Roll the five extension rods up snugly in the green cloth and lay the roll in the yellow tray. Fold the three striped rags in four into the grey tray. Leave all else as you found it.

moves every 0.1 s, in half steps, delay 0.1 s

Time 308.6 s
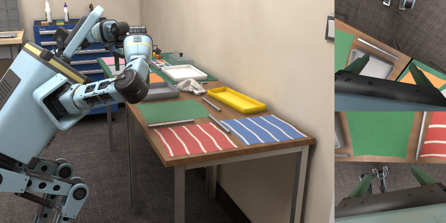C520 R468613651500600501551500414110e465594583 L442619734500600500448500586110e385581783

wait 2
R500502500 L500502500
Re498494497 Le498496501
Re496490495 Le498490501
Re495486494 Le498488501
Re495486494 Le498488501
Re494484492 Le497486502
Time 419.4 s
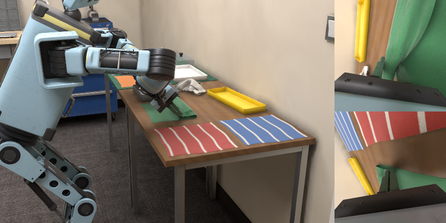C520 R512645644564575519429567478002e492571565 L508645696575566504436574481030e433580757

hold
hold
R503496500502500499512
R504490499500500500528
R499480496500500503500
R492472493501498507521
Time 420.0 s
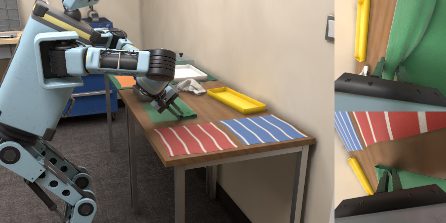C520 R513643644564575519428566478026e492570564 L508645696575566504436574481030e433580757

R495474497500498513500
R504478505499498518510
R509482511499496521500
R510486513499496524508
R511490514500496523500e499478506
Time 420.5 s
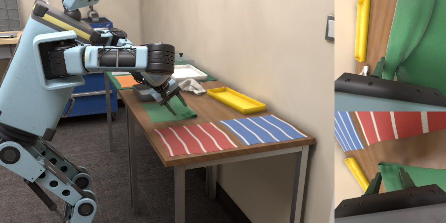C520 R513638645551583520420555476056e491564562 L508645696575566504436574481030e433580757

R510494515499496521505
R510494515499498521500
R508496517500498523505
R508496519500498523500
R506498521497498522506
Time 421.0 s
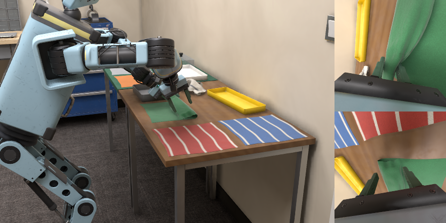C520 R515636649532592520411537474068e492561565 L508645696575566504436574481030e433580757

R506498523497498522500
R506498523499498521504
R504498528500498520500
R502500529499500521500
R498504537497500522500
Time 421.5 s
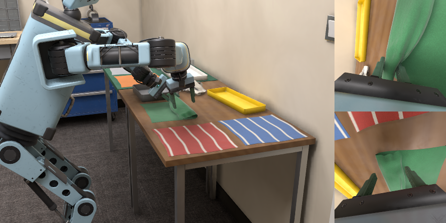C520 R517635656513597519406518472078e493564573 L508645696575566504436574481030e433580757

R495510542497500522500
R493516543496500521500
R493522536495500519500
R496530524497500512500
R497538510
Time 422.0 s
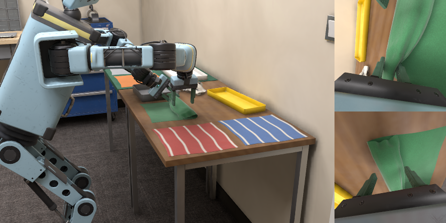C520 R515639666493599516404498471078e493570587 L508645696575566504436574481030e433580757

R498538501
R500530500
R500518500
hold
hold
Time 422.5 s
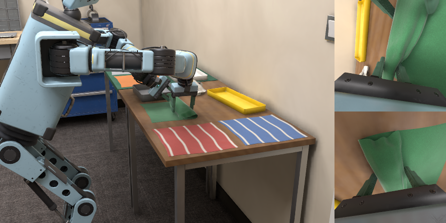C520 R515647666492598516404497471078e492574588 L508645696575566504436574481030e433580757

R501500502502500499495
R504500502
R504500502
R504500502500498500500
R504500502
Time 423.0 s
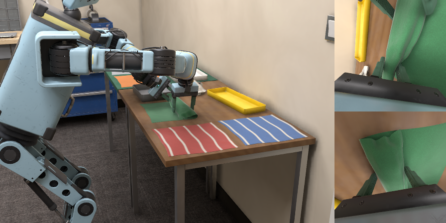C520 R516647667493598516404498471074e492574588 L508645696575566504436574481030e433580757

R504500502500500500495
hold
R500500500500500500495
hold
R502500499500500500495
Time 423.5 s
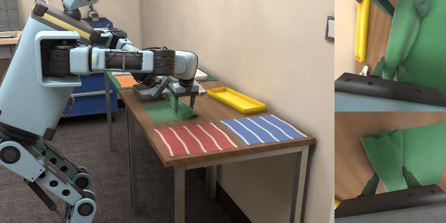C520 R516647667493598516404498471064e492574589 L508645696575566505436574481030e433580757

hold
R503500500500500500495
hold
R500500500500500500495
hold
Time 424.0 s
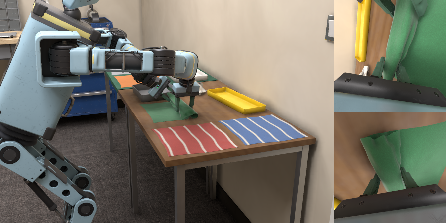C520 R516647667493598516405498470051e492574589 L509645696575565504437575480031e433580757

R500502500500502500495
hold
R501502502502500499495
hold
R502500499500502500495
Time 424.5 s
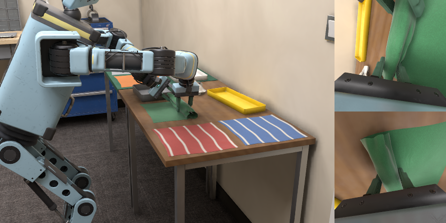C520 R516647667493598517405498470044e492574589 L509645696575565504437575480030e433580757

hold
hold
R500502500500500500495
hold
R500502500500502500495
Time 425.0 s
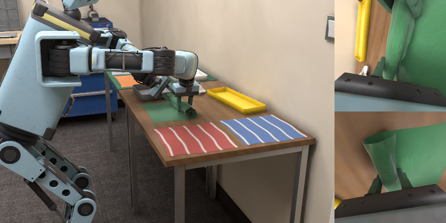C520 R517647667493598517405498470039e492574588 L508645696576565504437575479030e433580757

hold
R500504500500500500495
hold
hold
R500504500498502501495
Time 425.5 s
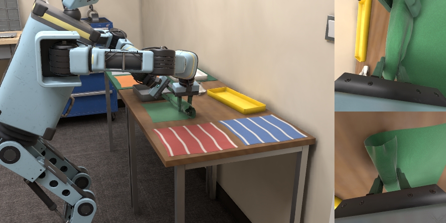C520 R517647667493598517405498470035e492574588 L508645696576565504437575480030e433580757

L499498498501500502510
L497494500504502502508
R498504501500500500495 L495492504505502503508
L496490511
R500500500500500500495 L492490516500500500518
